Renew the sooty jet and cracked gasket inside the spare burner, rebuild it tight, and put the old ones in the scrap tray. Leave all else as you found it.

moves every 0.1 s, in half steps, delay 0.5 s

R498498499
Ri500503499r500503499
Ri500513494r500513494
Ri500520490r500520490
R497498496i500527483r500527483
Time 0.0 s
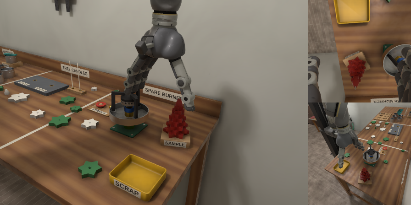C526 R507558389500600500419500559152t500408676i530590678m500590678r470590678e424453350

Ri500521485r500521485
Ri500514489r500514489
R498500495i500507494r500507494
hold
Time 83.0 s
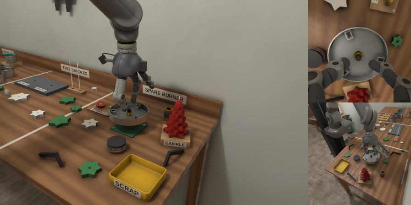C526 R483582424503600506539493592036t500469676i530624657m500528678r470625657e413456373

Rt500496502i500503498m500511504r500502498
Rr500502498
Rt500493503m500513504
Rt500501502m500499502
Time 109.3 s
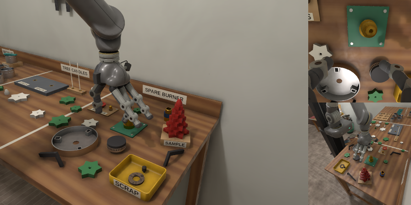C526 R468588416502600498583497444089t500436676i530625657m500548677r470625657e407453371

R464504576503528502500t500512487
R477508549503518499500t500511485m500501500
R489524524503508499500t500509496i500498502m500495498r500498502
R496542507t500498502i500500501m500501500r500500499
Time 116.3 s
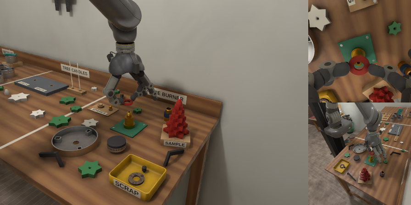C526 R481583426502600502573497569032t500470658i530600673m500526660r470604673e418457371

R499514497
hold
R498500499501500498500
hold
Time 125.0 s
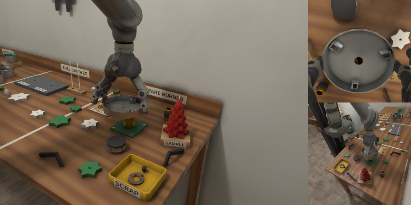C526 R479582422498600500408498539131t500420676i530597675m500575679r470601674e425457362

R498514499
Rr500498500
hold
Rr500498501
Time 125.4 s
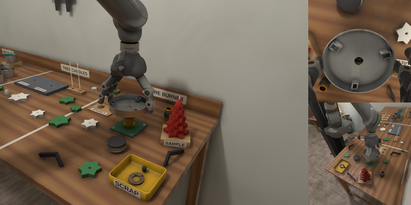C526 R482583424499600500408499539131t500420676i530595676m500575679r470598675e427458363

hold
R497504498500498500500
R497512496
R499520497
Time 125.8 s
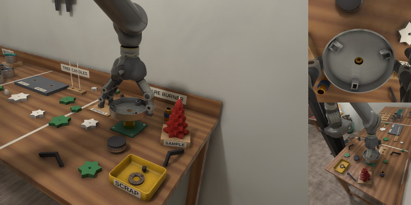C526 R482586424499600500408499539131t500420676i530595676m500575679r470597676e428459364

R498522499
R498514499
hold
hold
hold
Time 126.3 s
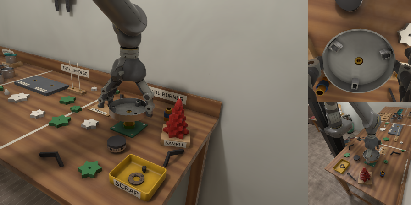C526 R482587424499600500408499538131t500420676i530595676m500575679r470595676e428460364

R498500499500500500500
Rt500518503i500501500m500466502r500501499
Rt500510504i500509496m500480504r500509495
Rt500502503i500519489m500497503r500517491
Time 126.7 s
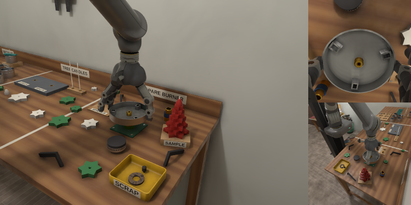C526 R482590424499600500408498538131t500420676i530595676m500575679r470595676e430461365

R498500499500500500500t500493501i500520488m500512500r500517490
Rt500489499i500518488m500511499r500516489
R498502499i500513490m500513498r500513490
Rr500511491
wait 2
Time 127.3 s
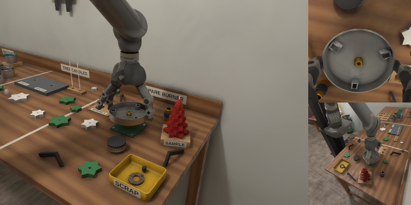C526 R482590424498600501408498538135t500418677i530608669m500576680r470607670e430461365

R498484499t500508500m500491500
R498464499t500512500m500487500
R498450499t500511499
R495448502500504500500t500509499m500491499
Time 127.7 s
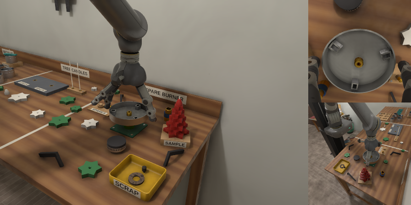C526 R482590424498600500408498538152t500408676i530624658m500591678r470623659e430461365

R489464512499520502500t500507499m500490499
R479484525501538503500t500507500m500489500
R470498541502560501500t500507500m500488500
R463500550502576501500t500507500m500488500
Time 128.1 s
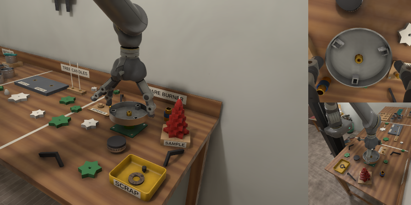C526 R482585424498600501408498538139t500417677i530624658m500580679r470625657e428459364

R460500551502576501500t500507500m500488500
R464500544502568501500t500508500m500488500
R467500539502562501500t500508500m500488500
R470500538503560499500t500509500m500488500
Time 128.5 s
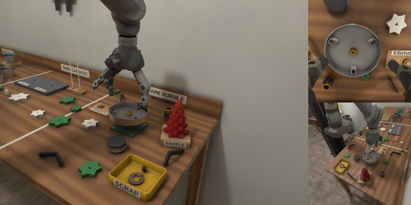C526 R479578428498600501418497558118t500426676i530624657m500568678r470625657e424457364

R467500543503566499500t500509500m500488500
R461500549503576499500t500510500m500488500
R461504549503574499500t500510500m500488500
R469518540503558499500t500509500m500488500
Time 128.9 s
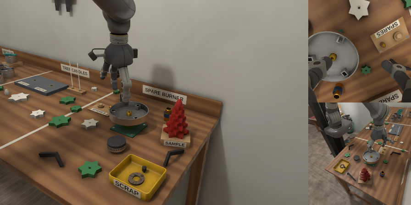C526 R471578439498600503462496592096t500434676i530624657m500553678r470625657e420457369

R479538525503540499500t500511500m500488500
R490560510502520501500t500512500m500495500
R496566503t500512500m500495500
R498552499t500512500m500496500
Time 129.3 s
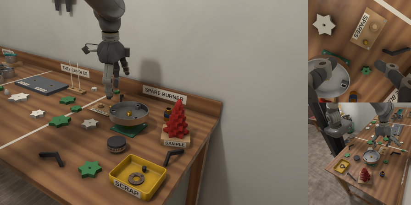C526 R464578449501600505515495599071t500444676i530624657m500538678r470625657e415458375

R499532497501500498500t500513500m500497500
R499514497t500513500
Rt500504499m500493498r500499501
Rt500503500m500499500r500501500
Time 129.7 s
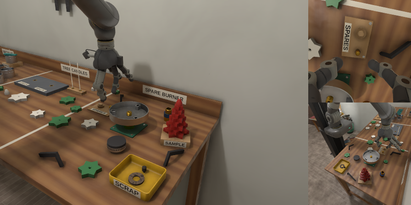C526 R460588454502600505539494592048t500456676i530624657m500527678r470625657e413461382

Rt500505499m500495499r500499501
R499504497t500502500m500503501r500499500
R499516497t500503500r500499500
R497526496r500504497
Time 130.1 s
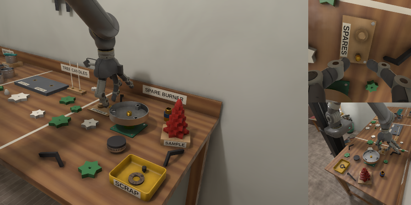C526 R460595454503600506539494592030t500470676i530624657m500524678r470625657e416464385

R497526498t500501500r500505496
R498518499
R498510499r500501499
hold
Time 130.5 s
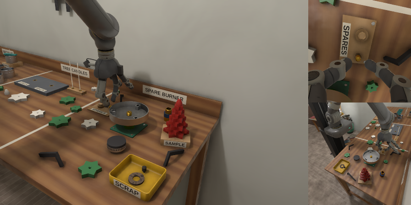C526 R461595454503600506539493592025t500473676i530624657m500521678r470621660e416464385

hold
Rt500503500m500497500
Rt500505500m500495500
Rt500505500m500495500
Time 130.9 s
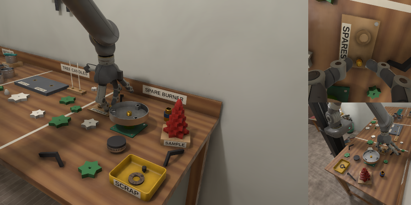C526 R460600454503600506539494592026t500474676i530624657m500523678r470625657e417466388

Rt500505500m500495500
Rt500505500m500495500
Rt500505500m500495500
Rt500505500m500494500
Rt500501500m500498499
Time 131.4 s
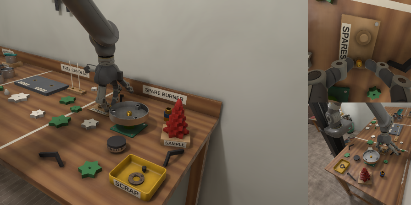C526 R460600454503600506539494592018t500478676i530624657m500519678r470624657e417466388

Rt500506497i500498501m500490495r500497503
Rt500511495i500495505m500482491r500493506
Rt500514494i500493506m500478490r500493506
R499490497i500492506r500492506
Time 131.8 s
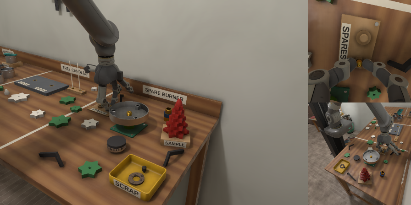C526 R460600454503600506539494592010t500482676i530624657m500515679r470624657e417466388

R499476497i500492506r500492506
R500458496i500492506r500492506
R505440491500498500500i500492505r500492505
R515428476500494500500i500492505r500492505
